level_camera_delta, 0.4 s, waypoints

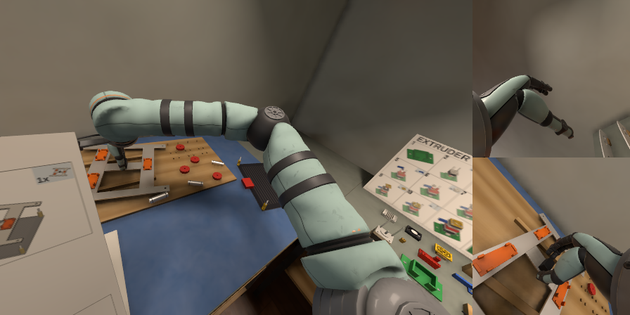R -253 334 355, 1 100 0, -58 1 82, 35, tips 13 15 105, 20 63 105, 6 63 105. L -573 24 -83, -55 71 44, 55 70 -45, 79, tips 12 7 104, 18 -85 106, 3 -85 105. Base. Head -42 20. Camera 378, 14 56 81, 97 -23 0

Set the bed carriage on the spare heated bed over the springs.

R500497501499447500501t500499500i500500500m500501500 L500500500500500500501t500500500i500500500m500501500
